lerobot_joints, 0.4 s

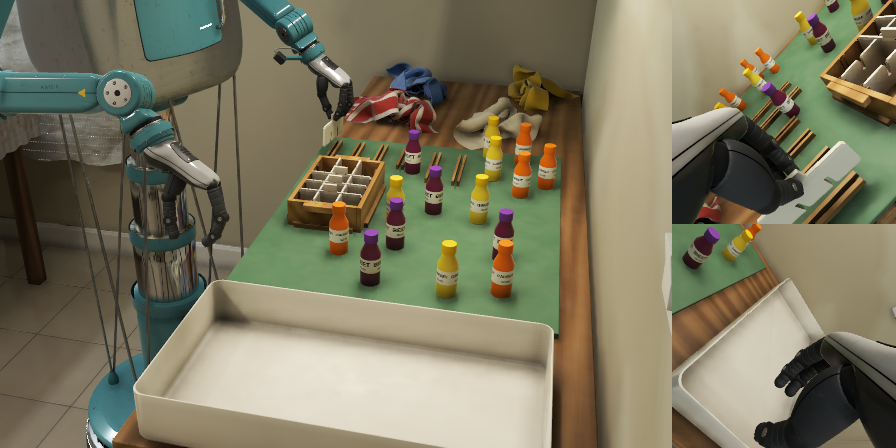R joints 14 47 -29 105 26 -58 11, 463 -327 1001, 9 -24 -97, 94 35 0, 42, tips 15 18 124, 21 75 126, 4 75 126. L joints -57 30 15 120 8 -31 37, 169 411 916, 1 0 -100, -96 -28 -1, 0, tips 15 -38 124, 21 -53 125, 4 -53 125. Torso joints 509. Base. Camera 1270 -1045 1560, -53 71 -46, 80 60 0
{"right_j1.pos": 14.3, "right_j2.pos": 47.0, "right_j3.pos": -28.7, "right_j4.pos": 104.7, "right_j5.pos": 25.8, "right_j6.pos": -57.7, "right_j7.pos": 10.9, "right_grip.pos": 44, "right_thumb_x.pos": 15.3, "right_thumb_y.pos": 18.3, "right_thumb_z.pos": 124.5, "right_index_x.pos": 21.1, "right_index_y.pos": 74.9, "right_index_z.pos": 125.7, "right_middle_x.pos": 4.2, "right_middle_y.pos": 75.5, "right_middle_z.pos": 125.6, "left_j1.pos": -57.4, "left_j2.pos": 29.9, "left_j3.pos": 14.8, "left_j4.pos": 120.3, "left_j5.pos": 7.6, "left_j6.pos": -31.1, "left_j7.pos": 36.5, "left_grip.pos": 0, "left_thumb_x.pos": 15.3, "left_thumb_y.pos": -38.1, "left_thumb_z.pos": 123.7, "left_index_x.pos": 20.7, "left_index_y.pos": -52.8, "left_index_z.pos": 125.3, "left_middle_x.pos": 4.1, "left_middle_y.pos": -52.9, "left_middle_z.pos": 124.8, "t1.pos": 508.6, "forward.pos": 0.0, "left.pos": 0.0, "turn_left.pos": 0.0}

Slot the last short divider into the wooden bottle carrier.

{"right_j1.pos": 14.3, "right_j2.pos": 47.0, "right_j3.pos": -28.7, "right_j4.pos": 104.7, "right_j5.pos": 25.8, "right_j6.pos": -57.7, "right_j7.pos": 10.9, "right_grip.pos": 44, "right_thumb_x.pos": 15.4, "right_thumb_y.pos": 18.0, "right_thumb_z.pos": 124.5, "right_index_x.pos": 21.0, "right_index_y.pos": 75.1, "right_index_z.pos": 125.9, "right_middle_x.pos": 4.2, "right_middle_y.pos": 75.7, "right_middle_z.pos": 125.6, "left_j1.pos": -59.0, "left_j2.pos": 44.8, "left_j3.pos": 11.1, "left_j4.pos": 122.3, "left_j5.pos": 14.3, "left_j6.pos": -26.4, "left_j7.pos": 32.1, "left_grip.pos": 0, "left_thumb_x.pos": 17.1, "left_thumb_y.pos": -54.3, "left_thumb_z.pos": 117.9, "left_index_x.pos": 20.0, "left_index_y.pos": -42.0, "left_index_z.pos": 120.8, "left_middle_x.pos": 4.4, "left_middle_y.pos": -48.1, "left_middle_z.pos": 122.2, "t1.pos": 508.5, "forward.pos": -0.1, "left.pos": 0.1, "turn_left.pos": 0.0}
